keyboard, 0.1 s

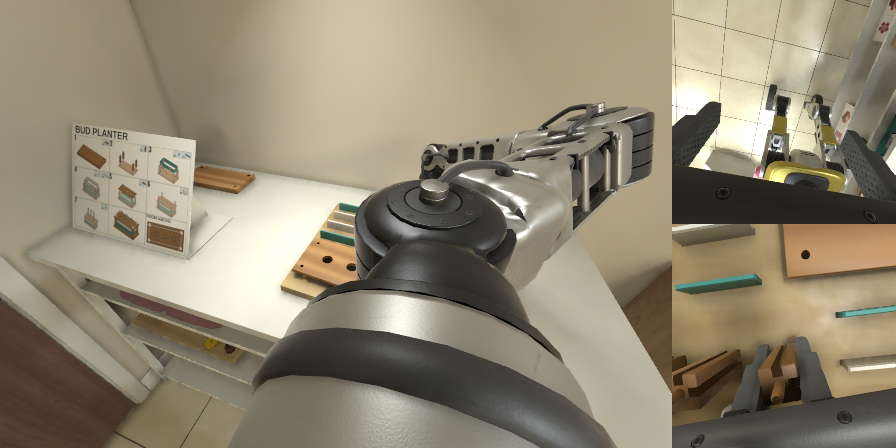R 209 444 483, -9 95 -31, -96 0 28, 22. L -363 95 -147, 0 100 0, 31 0 95, 110. Base. Head -72 38. Camera 1349, 0 62 79, 100 0 0

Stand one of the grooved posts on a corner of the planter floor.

R> d9 s6 x22
